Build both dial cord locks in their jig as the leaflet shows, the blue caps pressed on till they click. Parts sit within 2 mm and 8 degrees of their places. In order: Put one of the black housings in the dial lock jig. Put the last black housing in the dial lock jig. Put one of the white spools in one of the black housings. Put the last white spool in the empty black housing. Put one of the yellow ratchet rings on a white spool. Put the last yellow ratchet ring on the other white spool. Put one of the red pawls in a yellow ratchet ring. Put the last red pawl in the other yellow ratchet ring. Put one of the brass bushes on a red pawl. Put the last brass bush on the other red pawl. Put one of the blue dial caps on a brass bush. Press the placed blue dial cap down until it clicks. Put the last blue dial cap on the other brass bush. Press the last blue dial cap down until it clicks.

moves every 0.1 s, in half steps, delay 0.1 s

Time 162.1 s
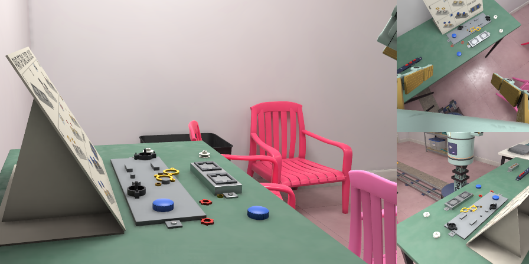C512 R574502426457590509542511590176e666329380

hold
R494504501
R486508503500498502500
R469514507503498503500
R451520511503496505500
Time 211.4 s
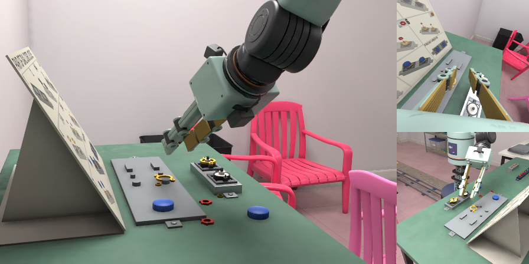C512 R490550472454562563581499559044e589399395

R471538480499494502500
R490530492
R498518500
R500508502
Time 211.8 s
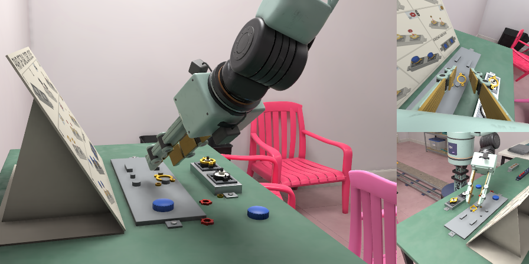C512 R486556469453562562579500561044e586404394

R500506502
R500504500
hold
hold
hold
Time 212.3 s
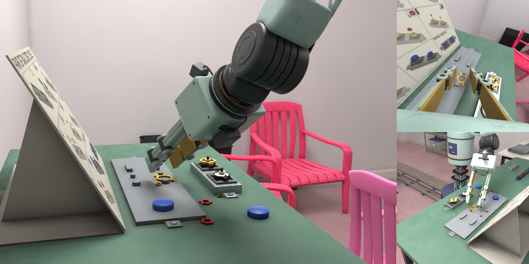C512 R486557470452562562579500561044e586405395

hold
R502502500500500500497
R501504498
R501506498
R500510498
R500514500
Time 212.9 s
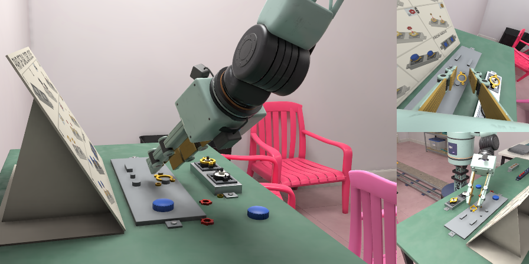C512 R487558469452562562579500561041e586406395

R500518500
R500514500
R500510500
hold
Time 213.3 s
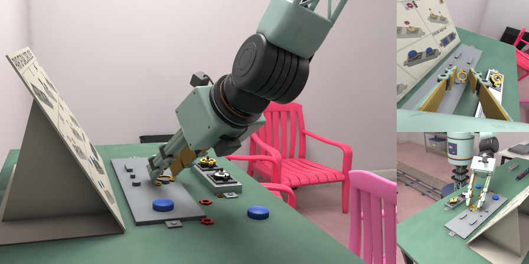C512 R487561469452562562579500561041e584408395

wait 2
R499500502500500500460
hold
R500502500
hold
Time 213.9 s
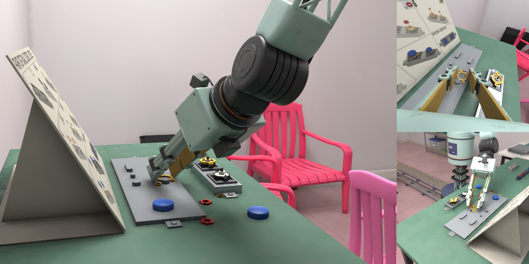C512 R486562470452562562579500561032e584408395

hold
R500500500
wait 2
R500490500
R500478500
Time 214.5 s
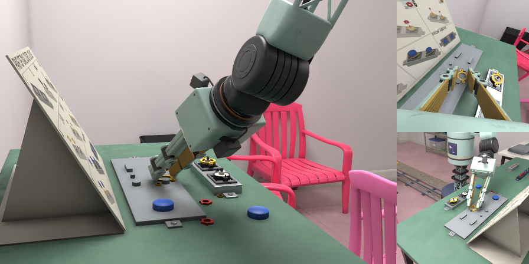C512 R487561469452562562579500561032e585408395

R506456499500502500500
R512444497500508500500
R525448494500518498500
R537464491500526498500
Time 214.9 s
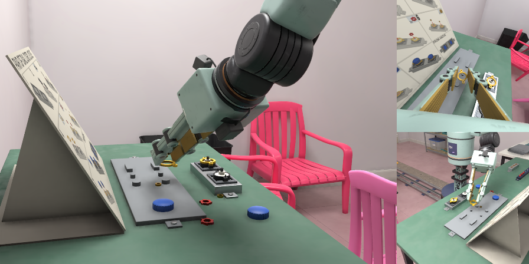C512 R489551469455562564582501557032e588400392

R545482489501532498500
R550490486502536500500
R554496485501540498500
R554496487501540498500
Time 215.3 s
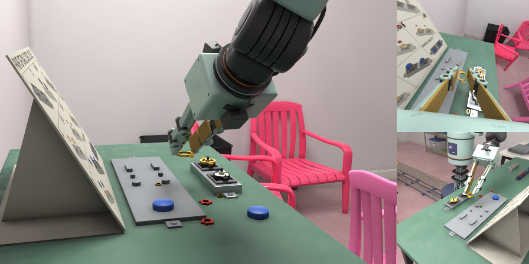C512 R499548467470562573593502537032e587397385

R554496485501538496500
R554498487501538496500
R550504486501536498500
R542514488501532498500
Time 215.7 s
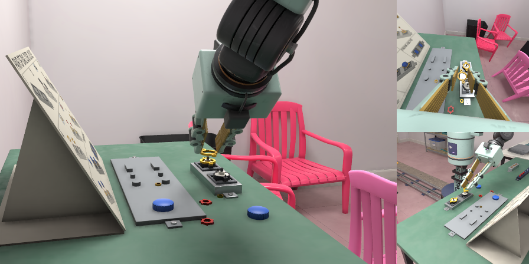C512 R510547464490562578599501512032e585398380

R527528492501522498500
R514536497500512498500
R504530499
R502518500
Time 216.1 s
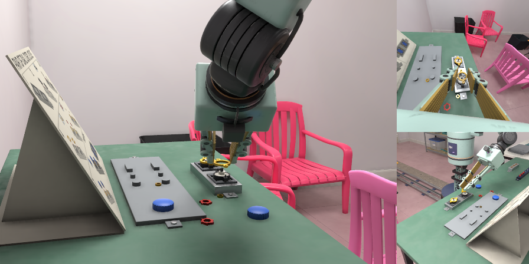C512 R514553463499562578600500502032e581404379

R500508498
hold
R500502500
hold
